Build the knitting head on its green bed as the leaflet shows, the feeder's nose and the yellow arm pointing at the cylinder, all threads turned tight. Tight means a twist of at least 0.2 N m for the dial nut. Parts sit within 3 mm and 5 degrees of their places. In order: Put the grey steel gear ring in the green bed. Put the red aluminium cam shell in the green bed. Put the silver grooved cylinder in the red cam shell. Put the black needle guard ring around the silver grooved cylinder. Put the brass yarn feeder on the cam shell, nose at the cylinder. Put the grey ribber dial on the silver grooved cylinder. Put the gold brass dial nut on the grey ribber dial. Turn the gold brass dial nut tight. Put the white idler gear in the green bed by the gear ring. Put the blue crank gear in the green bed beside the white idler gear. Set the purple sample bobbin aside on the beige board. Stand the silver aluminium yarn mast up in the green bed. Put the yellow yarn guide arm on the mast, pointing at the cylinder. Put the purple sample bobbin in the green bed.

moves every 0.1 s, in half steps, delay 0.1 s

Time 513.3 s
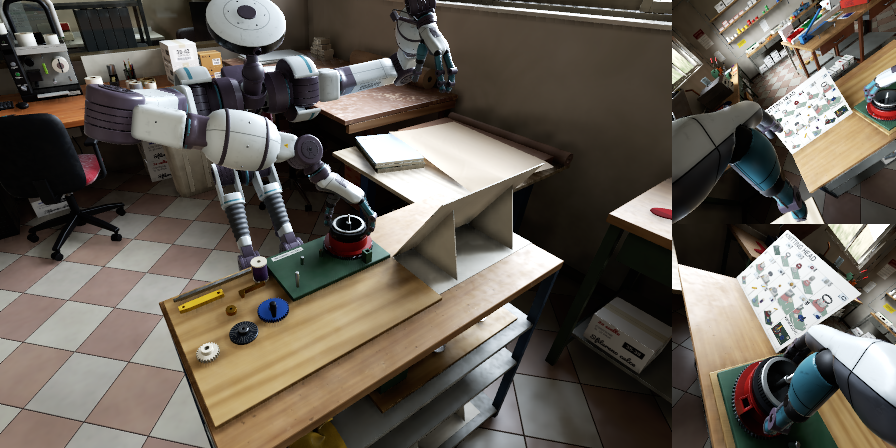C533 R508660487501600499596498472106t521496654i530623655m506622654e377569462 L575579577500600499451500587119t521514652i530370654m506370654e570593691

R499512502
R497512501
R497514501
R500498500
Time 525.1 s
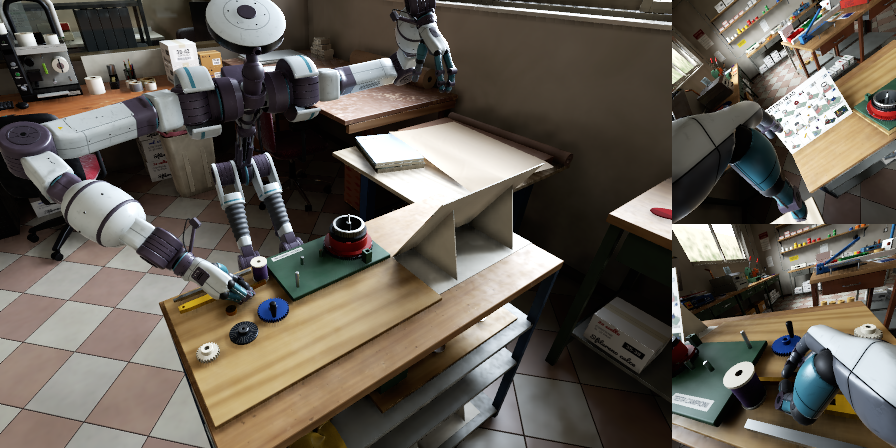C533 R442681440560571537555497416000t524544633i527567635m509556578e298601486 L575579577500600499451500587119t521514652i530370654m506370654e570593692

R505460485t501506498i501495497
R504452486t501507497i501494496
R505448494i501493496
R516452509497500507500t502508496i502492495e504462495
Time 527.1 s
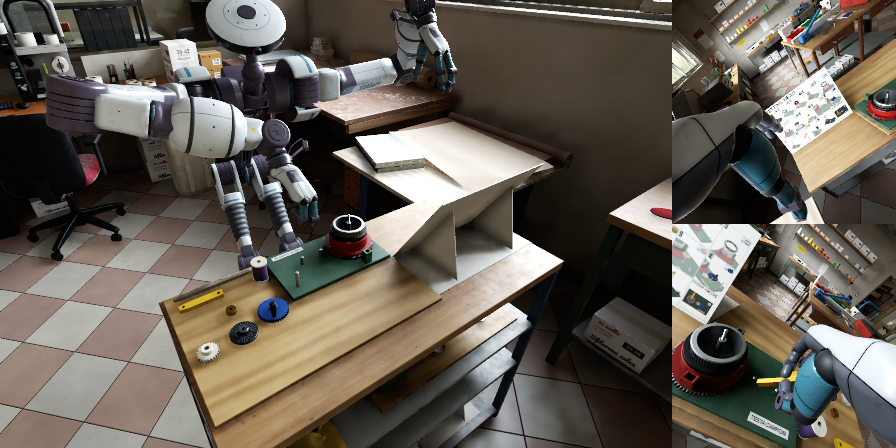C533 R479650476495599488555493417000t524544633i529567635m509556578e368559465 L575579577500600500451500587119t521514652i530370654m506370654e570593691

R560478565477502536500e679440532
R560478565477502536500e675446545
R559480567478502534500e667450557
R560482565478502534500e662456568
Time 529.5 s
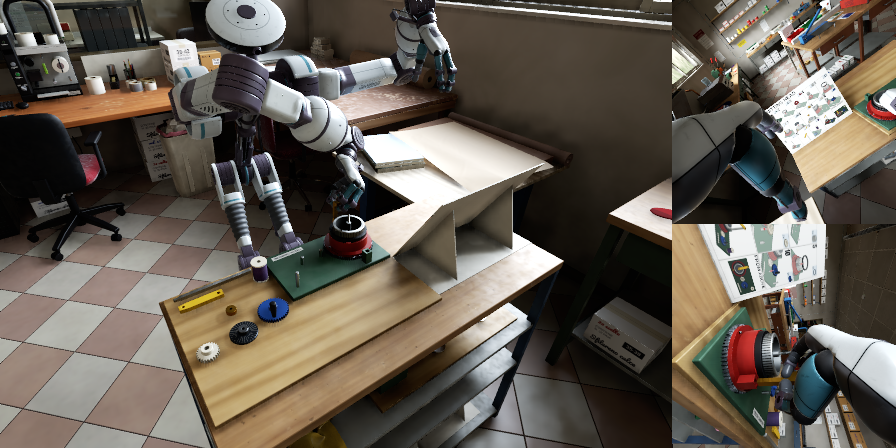C533 R497653498445563445555478419000t525544633i529567635m509556578e442560487 L575579577500600499451500587119t521514652i530370654m506370654e570593692

hold
hold
hold
R499494497
R501490498
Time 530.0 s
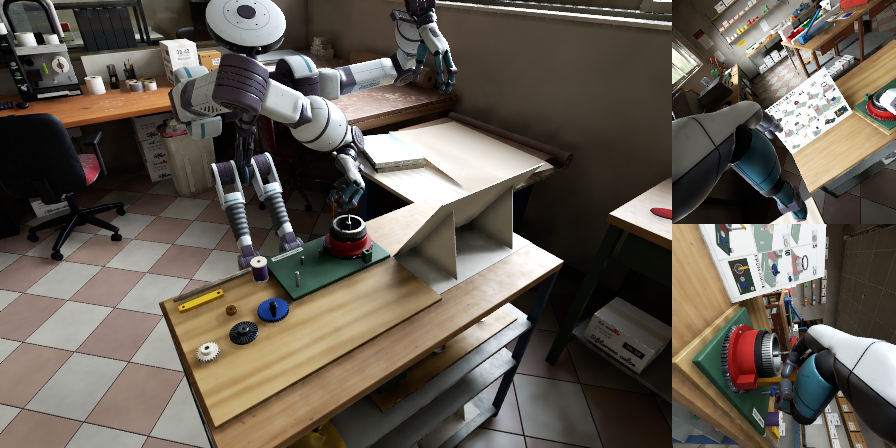C533 R497653498445563446555478419000t525544633i529567635m509556578e442559486 L575579577500600499451500587119t521514652i530370654m506370654e570593692

R500492500
hold
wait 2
R502500501502500501500
R503500503506500501500
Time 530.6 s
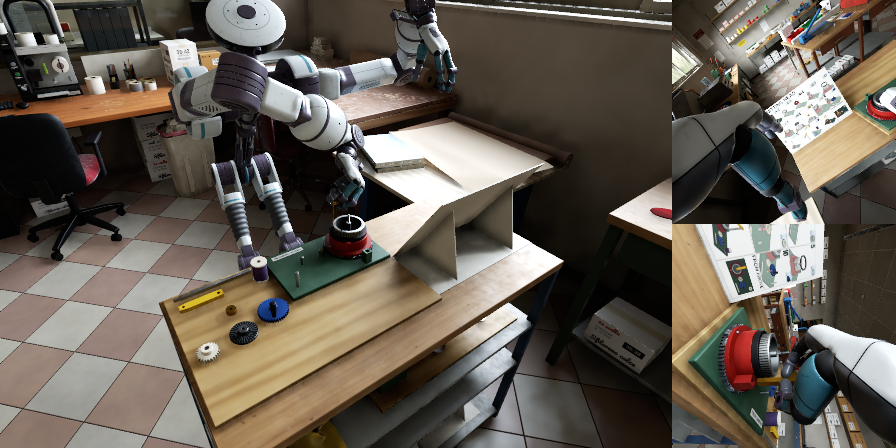C533 R497652498445563446555478419000t525544633i529567635m509556578e442559486 L575579577500600499451500587119t521514652i530370654m506370654e570593692

R504502506510502502500
R505502509511502501500
R506502507508502502500
R503502503
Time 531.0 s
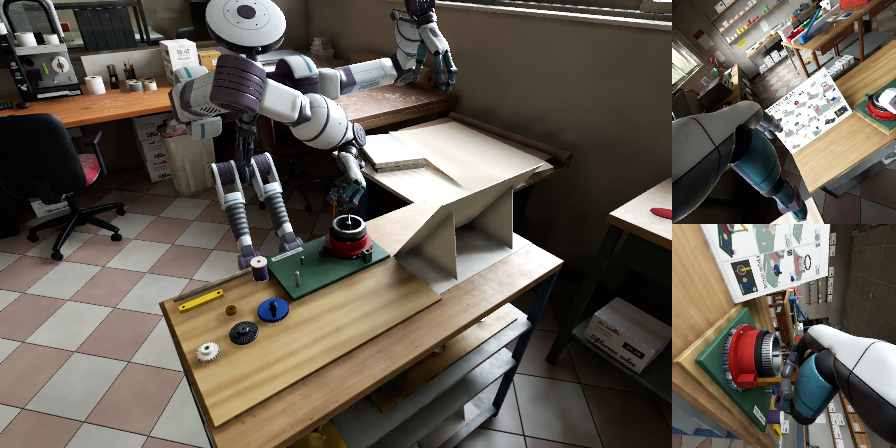C533 R498653500444566450554484418000t525544633i529567635m509556578e441560485 L575579577500600499451500587119t521514652i530370654m506370654e570593692

R500506500
R500506500
R500506500
R500500500
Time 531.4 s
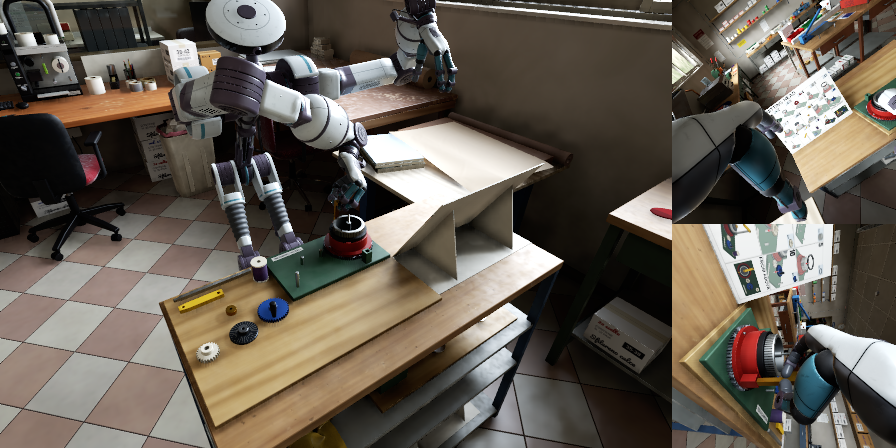C533 R499653500443566451554485417000t525544633i529567635m509556578e441561485 L575579577500600499451500587119t521514652i530370654m506370654e570593692

hold
hold
hold
hold
hold
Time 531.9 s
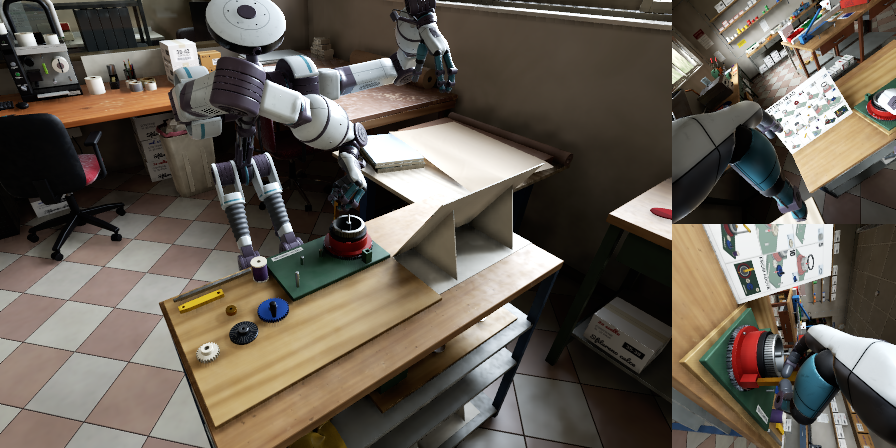C533 R498653500443566451554485417000t525544633i529567635m509556578e441561485 L575579577500600499451500587119t521514652i530370654m506370654e570593692

R499494502
R499490502
R500492500
hold
hold
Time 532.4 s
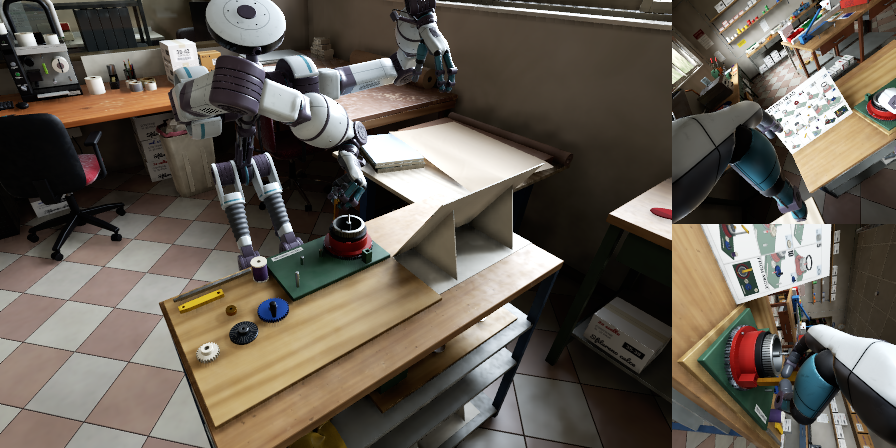C533 R498652500443566451554485417000t525544633i529567635m509556578e440560485 L575579577500600499451500587119t521514652i530370654m506370654e570593692

hold
R501500498
R500504496499502502500
R500506496
R501506498
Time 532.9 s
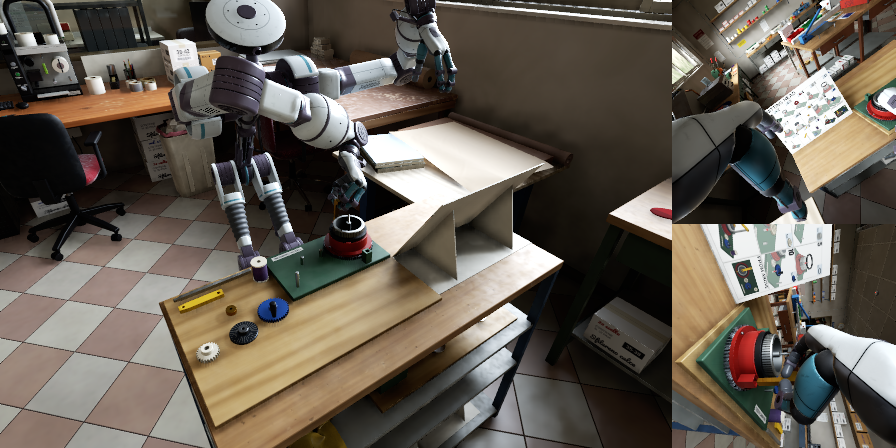C533 R498653499442565451553485417000t525544633i529567635m509556578e441561485 L575579577500600499451500587119t521514652i530370654m506370654e570593692

R500504500
R500506500
R500506500
R500506500
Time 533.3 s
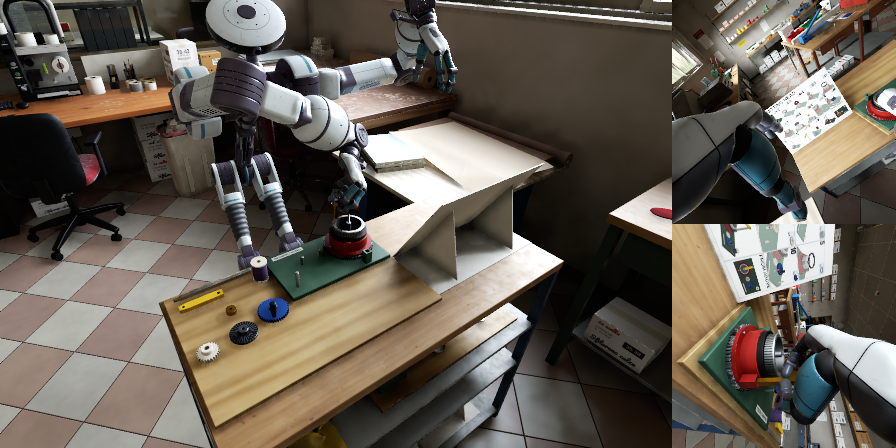C533 R498654499442565451553485417000t525544633i529567635m509556578e441561485 L575579577500600499451500587119t521514652i530370654m506370654e570593692

R500504500e500512496
R500506500
R500506500
R500506500
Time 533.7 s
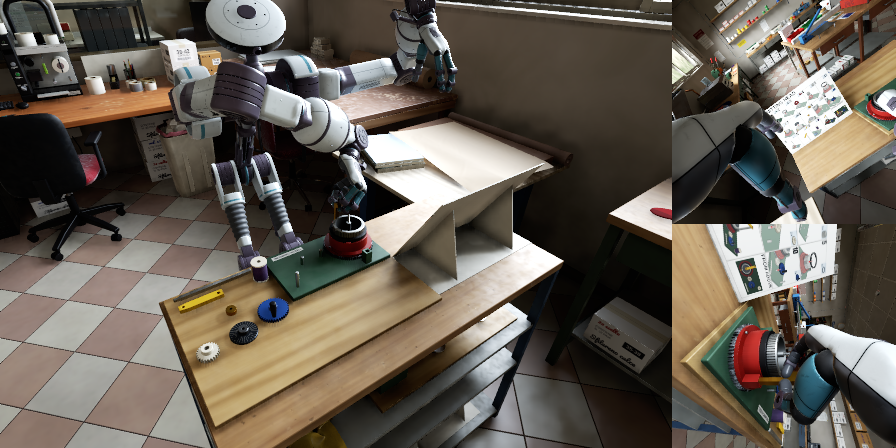C533 R498655499442565451553485417000t525544633i529567635m509556578e441563484 L575579577500600499451500587119t521514652i530370654m506370654e570593692

R500504500
R500504500
R500504500
hold
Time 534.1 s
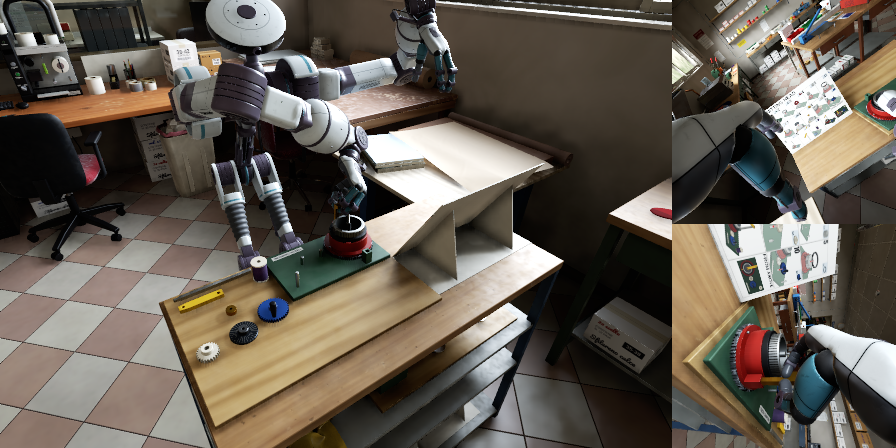C533 R498656499442565451553485417000t525544633i529567635m509556578e441564484 L575579577500600499451500587119t521514652i530370654m506370654e570593692

hold
hold
Rt501504499i500496498
Rt499500500i500499500
Rt500499500i500501500
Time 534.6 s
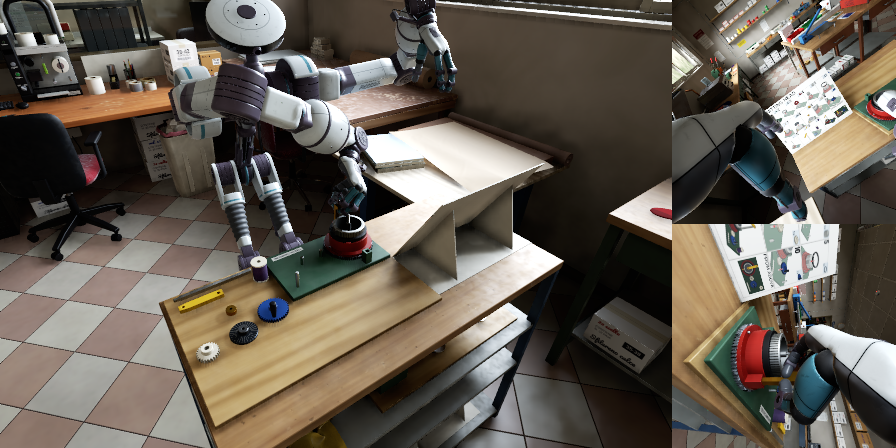C533 R498656499442565451553485417000t525544633i528567636m509556578e442564484 L575579577500600499451500587119t521514652i530370654m506370654e570593692

hold
Rt501499499i500501499
Ri500501499
Rt501495500i500505500m500500501
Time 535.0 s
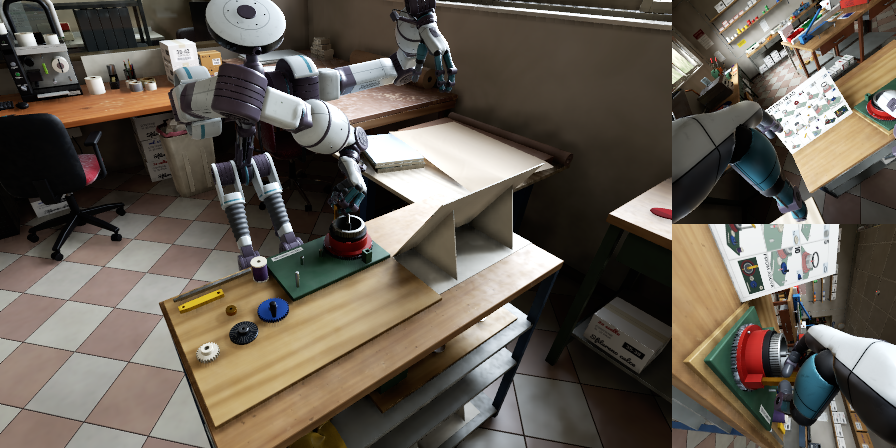C533 R498656499442565451553485417000t525542633i528569635m509556578e442564484 L575579577500600499451500587119t521514652i530370654m506370654e570593692

Rt500492500i499512499m500499506
Rt499490500i497516499m500500507
Ri498511500m500500507
Rt499497500i498504500m500500507
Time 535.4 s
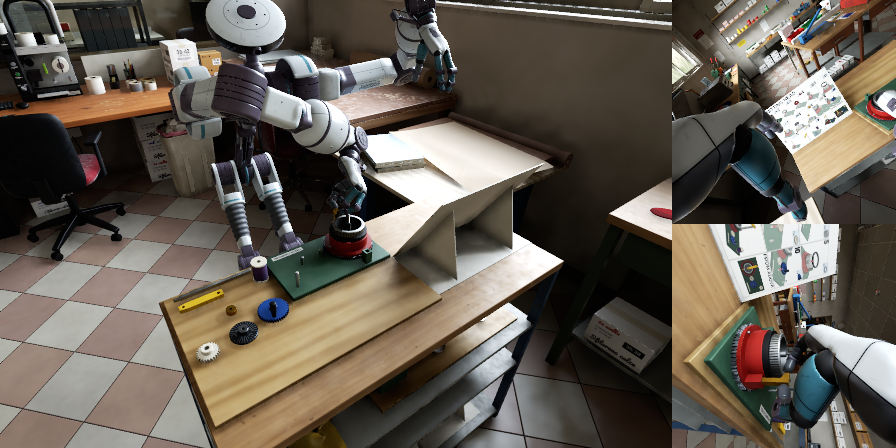C533 R498656499442565451553485417017t525532633i526585635m509556586e442564484 L575579577500600499451500587119t521514652i530370654m506370654e570593692

Rt499500500i499499500m500499506
R507496508i500499500m500499505
R524490520e522492519
R530470525502498496500t501498500i500502500
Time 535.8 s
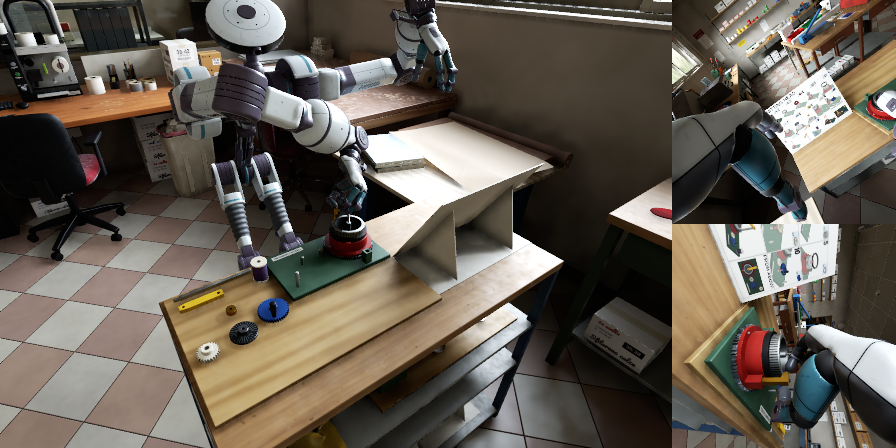C533 R500655501442565451553485417016t524532633i526584635m509554592e443564486 L575579577500600500451500587119t521514652i530370654m506370654e570593692

R524440520506496492500t500498500
R499432493510492487500
R469448453515488483500
R448478421516488481500
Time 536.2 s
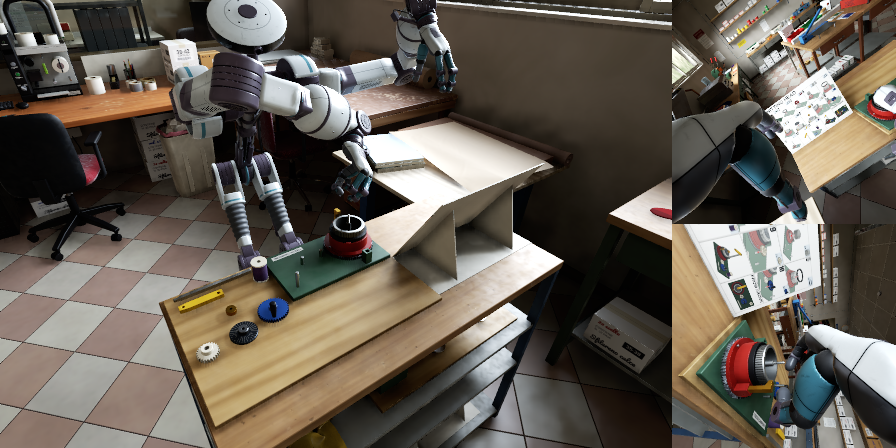C533 R502644500450572452557486419019t524530633i526586635m509554593e434557482 L575580577500600499451501587119t521514652i530370654m506370654e570593692

R441504404515488483500
R441520403514488484500e356512436
R442524405516488485500e351512447
R442522407516488485500e346516456
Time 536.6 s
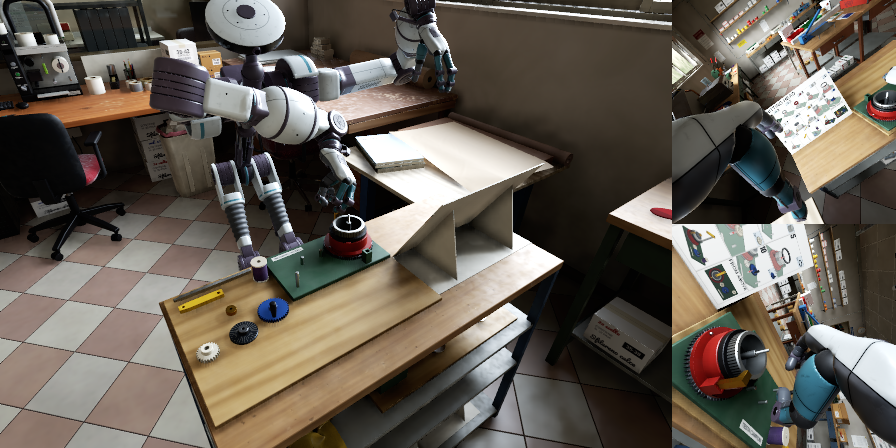C533 R490647481463582457562488422019t524530633i526586635m509554593e404558469 L575580576500600499451500587119t521514652i530370654m506370654e570593692

R439522403514488484500e343526463
R438522401514490484500e342532471
R440524402516490485500e344538481
R441524404517488486500e349542492
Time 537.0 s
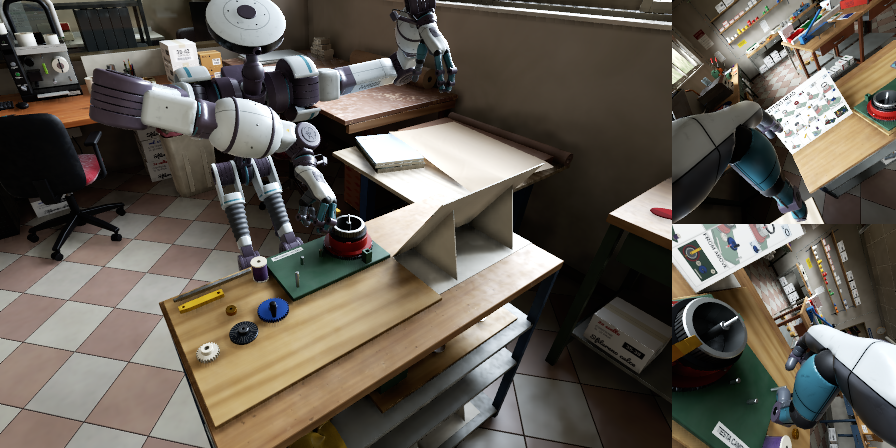C533 R479652462474590464566489426019t524530633i526586635m509554593e373564463 L575579577500600499451501587119t521514652i530370654m506370654e570593692

R441524404516488485500e356542502
R440522402516488485500e361540511
R440524402516488485500e373542517
R440524402517488486500e387542521
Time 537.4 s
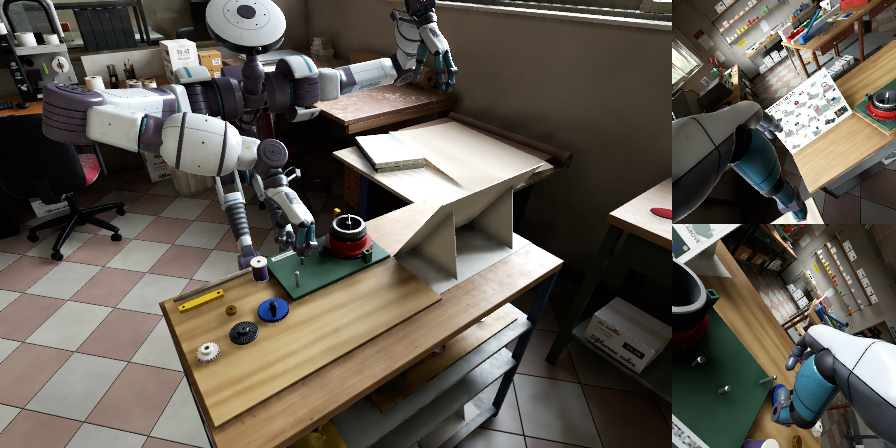C533 R467657443486595473572491431019t524530633i526586635m509554593e346572465 L575579577500600499451501587119t521514652i530370654m506370654e570593692

R440524400517490488500e400538522
R440526400517490488500e419532522
R442526401517488488500e433524522
R441524403519488487500
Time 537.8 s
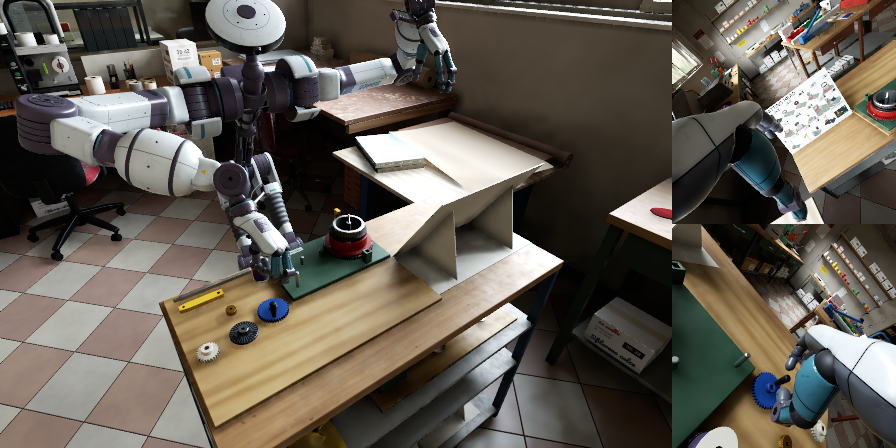C533 R456662424495598483576493436019t524530633i526586635m509554593e329578469 L575579577500600499451500587119t521514652i530370654m506370654e570593692

R442522401519490487500
R447522409516490490500
R457518427512492492500e488516503
R472512452508496493500e496510500
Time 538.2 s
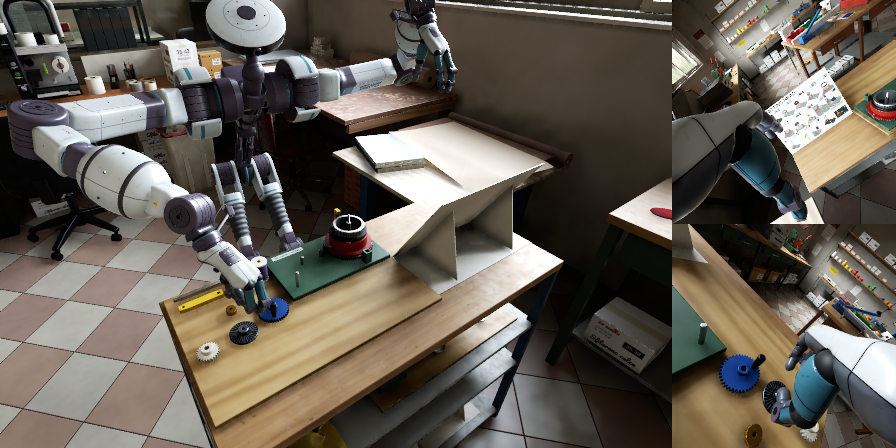C533 R446667406503600495580495441019t524530633i526586635m509554593e323582471 L575579577500600499451501587119t521514652i530370654m506370654e570593691

hold
hold
R501500503
R500500500
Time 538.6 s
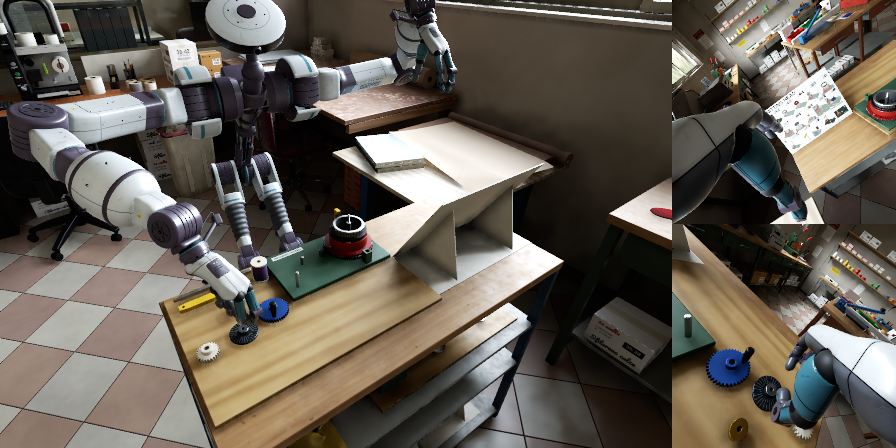C533 R444667404505600497580494441019t524530633i526586635m509554593e323583471 L575579577500600499451500587119t521514652i530370654m506370654e570593692

R500510500
R499526502501498503500
R500542504
R501550503
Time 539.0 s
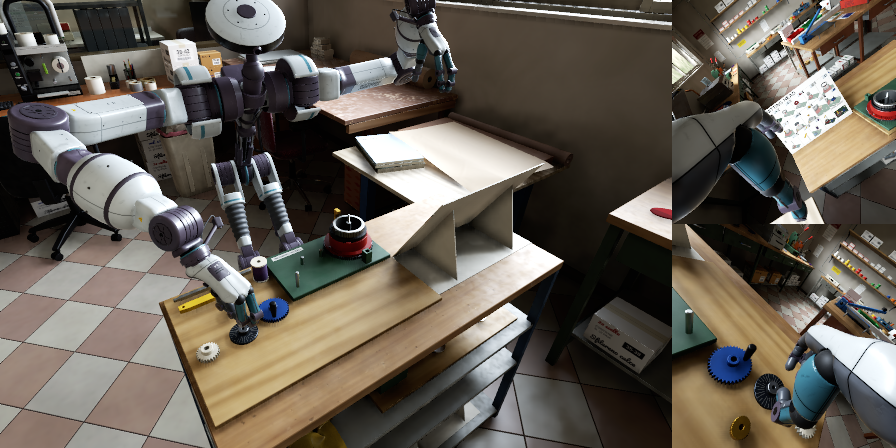C533 R444672404504600497581495442019t524530633i526586635m509554593e324584470 L575579577500600499451500587119t521514652i530370654m506370654e570593692

R502548501e510516493
R500540500e509510495
R500524500e506504496
R500512500
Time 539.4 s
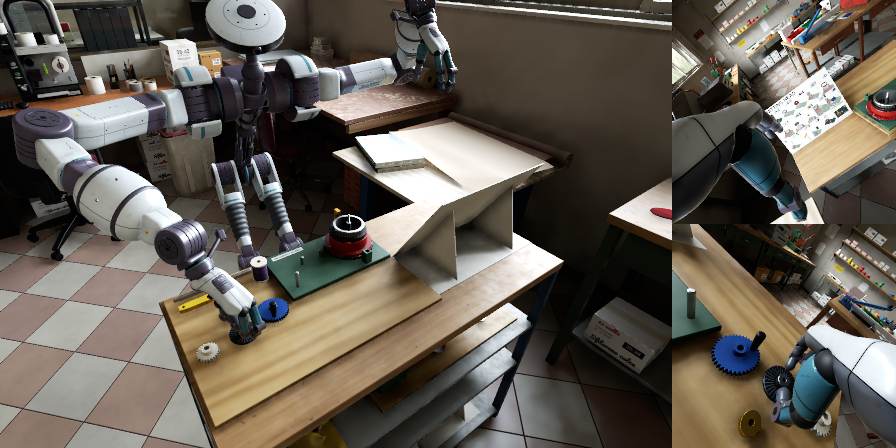C533 R444680404503600497581495442019t524530633i526586635m509554593e325587469 L575579577500600500451500587119t521514652i530370654m506370654e570593692

hold
hold
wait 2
R500502500
hold
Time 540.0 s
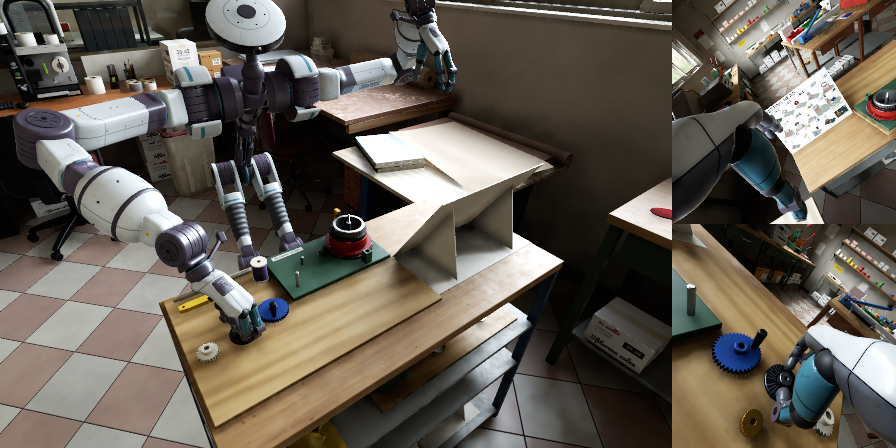C533 R444680404504600497581495442019t524530633i526586635m509554593e325587469 L575579577500600499451500587119t521514652i530370654m506370654e570593692

R500502500
R500502500
R500504500
hold
R500502500
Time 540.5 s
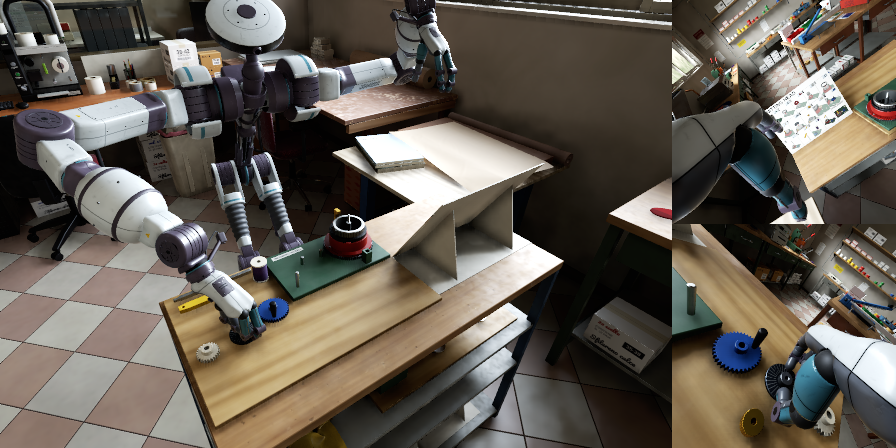C533 R444681404504600497581495442019t524530633i526586635m509554593e325587469 L575579577500600499451500587119t521514652i530370654m506370654e570593692

R500502500t500503500i500497500
Rt500505500i500496500
Ri500496500
Ri500496500
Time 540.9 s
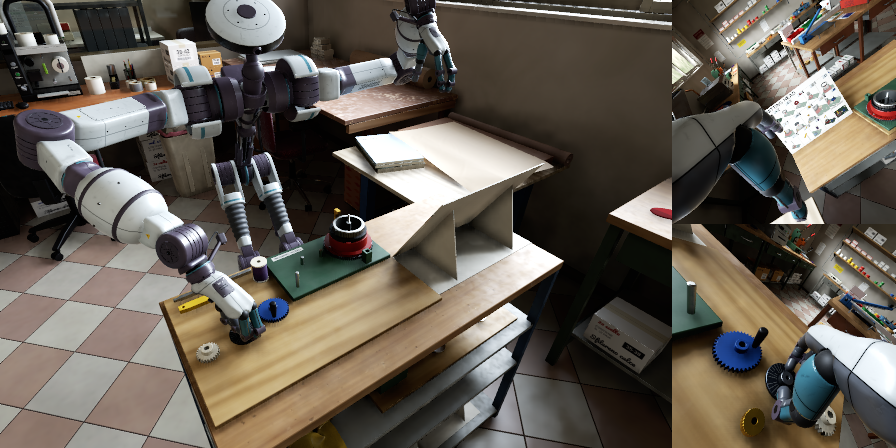C533 R444681404504600497581495442013t524534633i526582635m509554593e326587469 L575579577500600499451500587119t521514652i530370654m506370654e570593692

Ri500496500
Rt500501500i500496500
Rt500502500i500496500
Rt500503500i500501500
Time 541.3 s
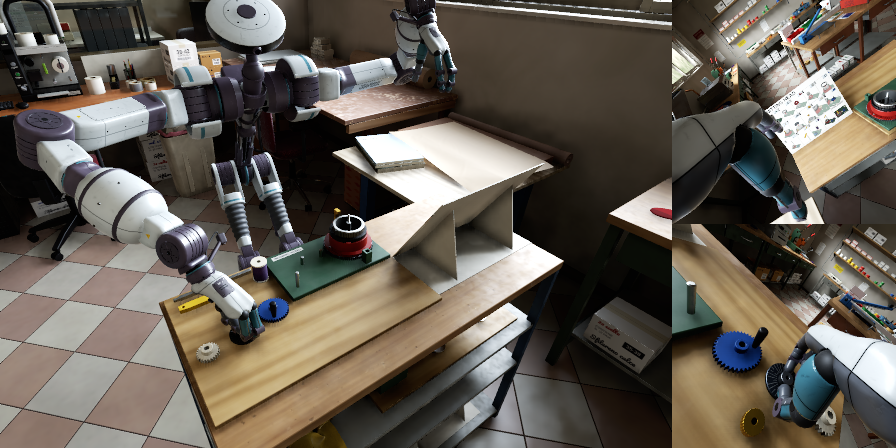C533 R444681404504600497581495442009t524536633i526578635m509554593e326587469 L575579577500600499451500587119t521514652i530370654m506370654e570593692

Rt500503500
R500502500t500499500i500499500
Rt501504498i501493498m500500498
Rt501509496i502488495m500499496
R500502500t502514494i503485493
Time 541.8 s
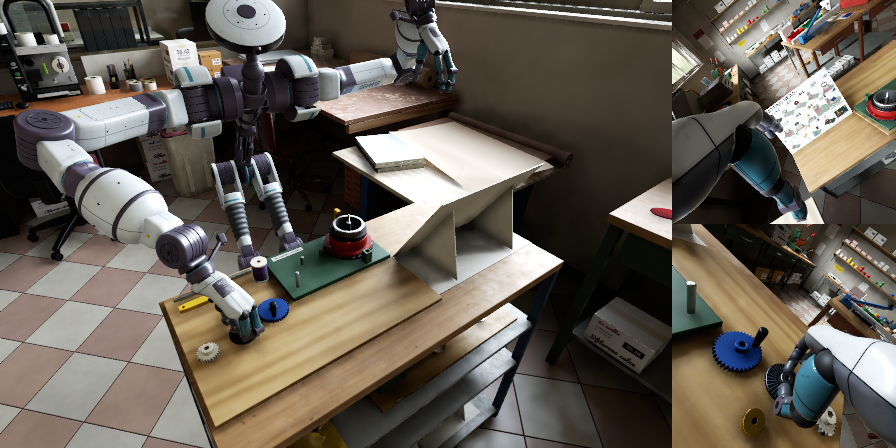C533 R444682404504600497581495442006t524538632i527576634m509554591e326587469 L575579577500600499451500587119t521514652i530370654m506370654e570593692

R500502500m500500496
Rt502515494m500500496
Ri502486494m500500496
Rm500500496
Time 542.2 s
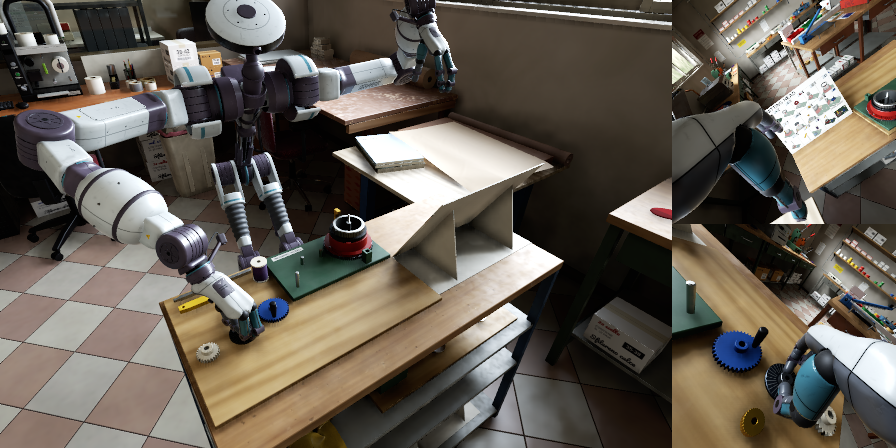C533 R444682404504600497581495442005t524539632i527576635m509554586e326588469 L575579577500600499451500587119t521514652i530370654m506370654e570593692

Rm500500496
R500504500
Ri503486493m500501497
hold
hold
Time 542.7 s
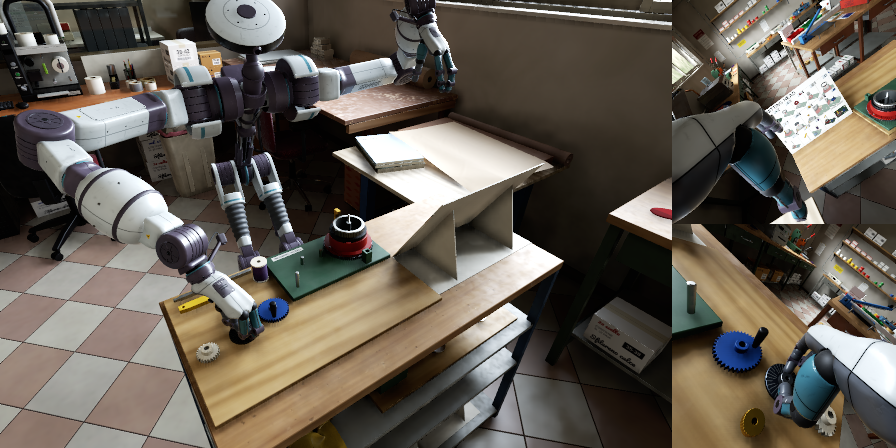C533 R444682404504600497581495442006t524539633i527576635m509555580e326588469 L575579577500600499451500587119t521514652i530370654m506370654e570593692

R500484500m500501498
R502466501
R503442499
R503428503e490474508
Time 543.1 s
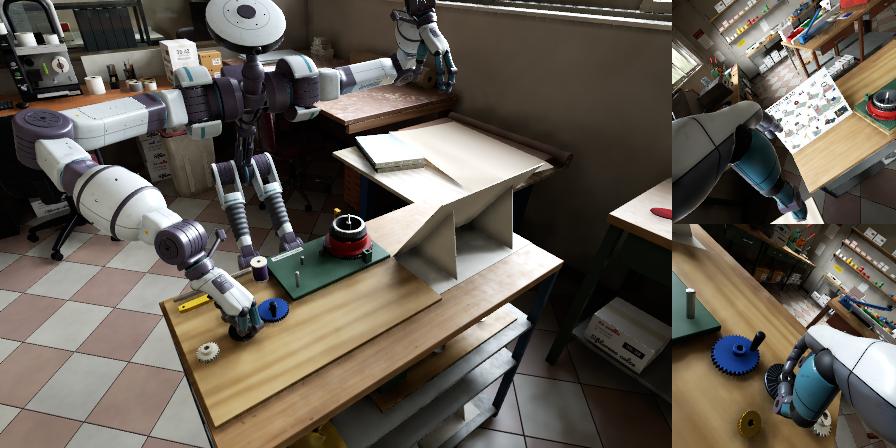C533 R445676404504600497581495442006t524539633i527576635m509556578e324586470 L575579577500600500451500587119t521514652i530370654m506370654e570593692

R516418523500502500500e495468506
R535422545e502462505
R555442567e513466500
R567466584e523478493
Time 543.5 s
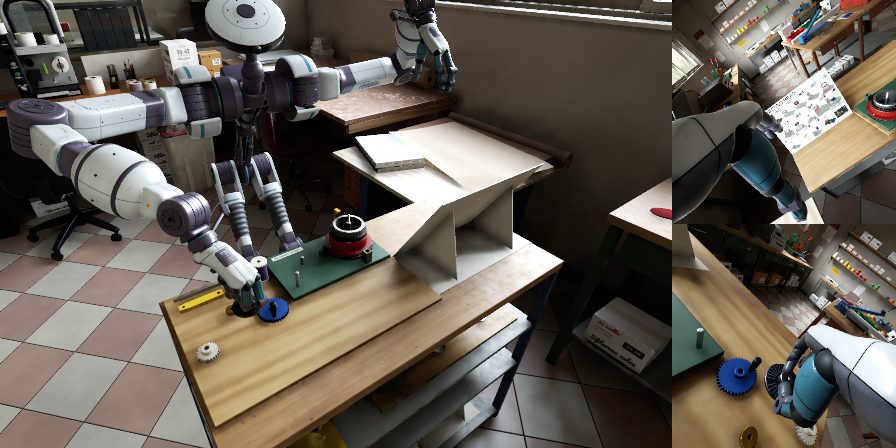C533 R450662412504600497580495441006t524539633i527576635m509556578e324579471 L575580577500600500451500587119t521514652i530370654m506370654e570593691

R575472590e534476489
R573478591e539478487
R572478588e543476487
R572474588e551478486
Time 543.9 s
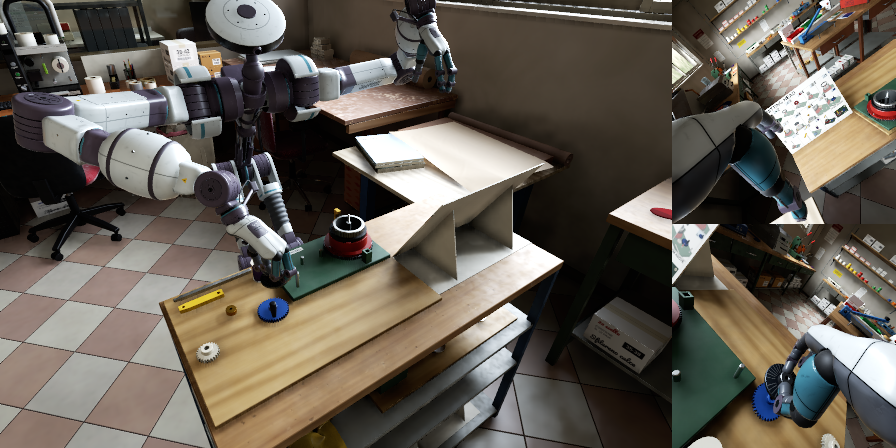C533 R465656430504600496580495441006t524539633i527576635m509556578e332575468 L575579577500600500451500587119t521514652i530370654m506370654e570593692

R573476591e555478486
R573474591501500498500e557478487
R574476589e566478486
R572476588e574476488
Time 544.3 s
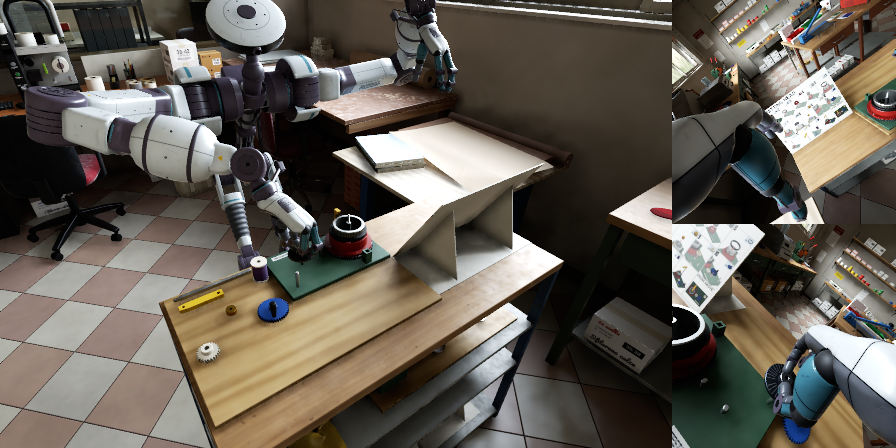C533 R480652448504600497580495441006t524539633i527576635m509556578e344570465 L575579577500600500451500587119t521514652i530370654m506370654e570593692

R573476591e578474489
R573476591e583474492
R573476591e584472495
R571476590e591476498
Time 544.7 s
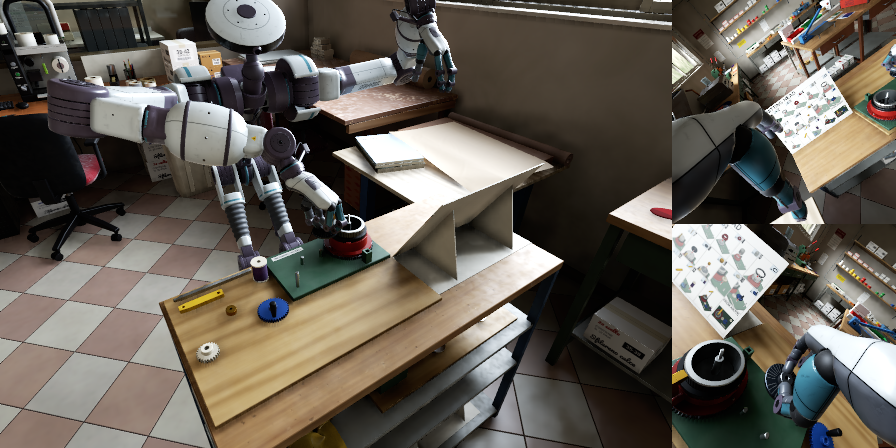C533 R495647467504600497580495441006t524539633i527576635m509556578e361565463 L575579577500600500451500587119t521514652i530370654m506370654e570593692

R571476590e591472503
R568480586e592478505
R551502566e573492503
R533522539e549508498
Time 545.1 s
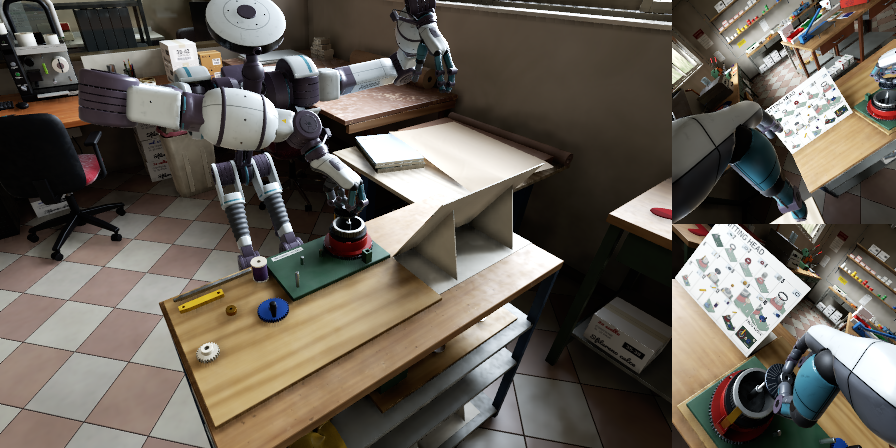C533 R508644483504600496580495441006t524539633i527576635m509556578e378561464 L575579577500600500451500587119t521514652i530370654m506370654e570593692

R510526516
R501510503
hold
hold
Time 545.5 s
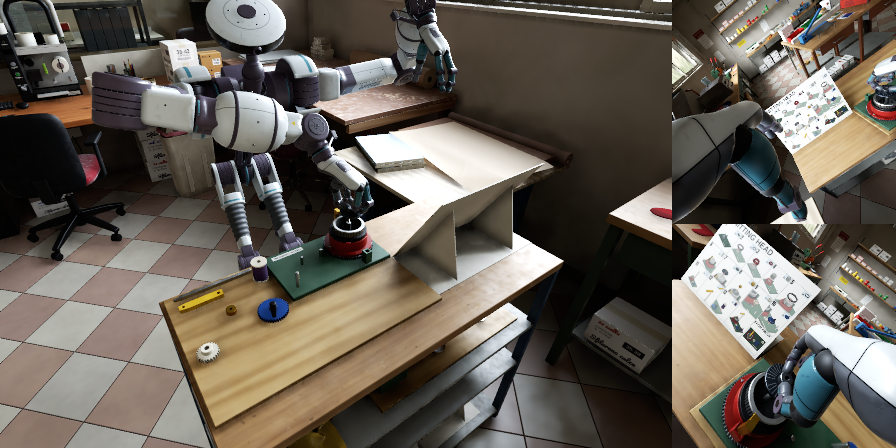C533 R510648485504600497580495441006t524539633i527576635m509556578e381563464 L575579576500600500451500587119t521514652i530370654m506370654e570593692

hold
R497500501
R493504501
R488504501
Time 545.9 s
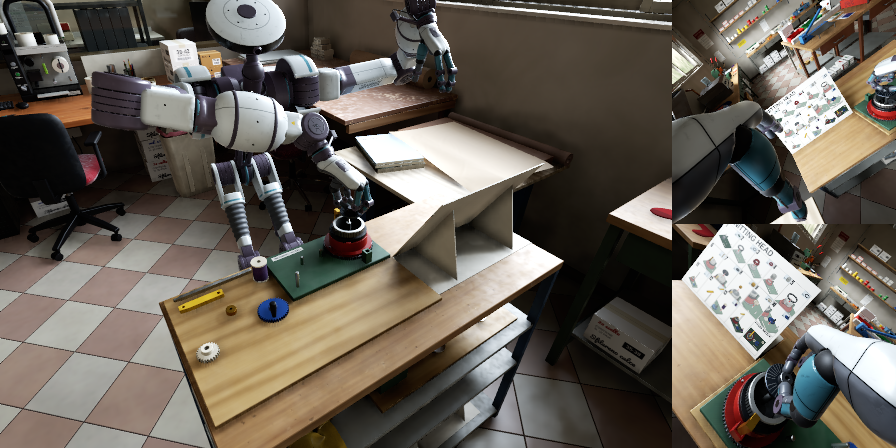C533 R509648486504600497580495441006t524539633i527576635m509556578e381563463 L575579577500600499451500587119t521514652i530370654m506370654e570593692

R488504501
R493506501
R497510501
R499510502
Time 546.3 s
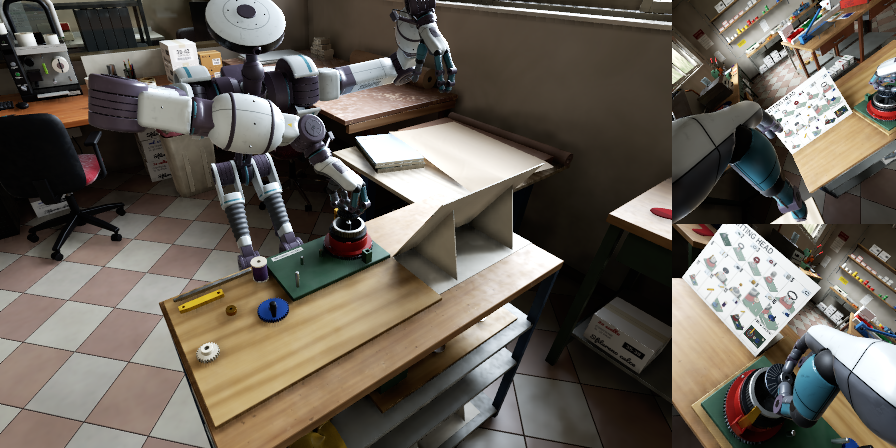C533 R508649486504600497580495441006t524539633i527576635m509556578e380564463 L575579577500600499451500587119t521514652i530370654m506370654e570593692

R500510500
R499512502
R499510502
R499508502
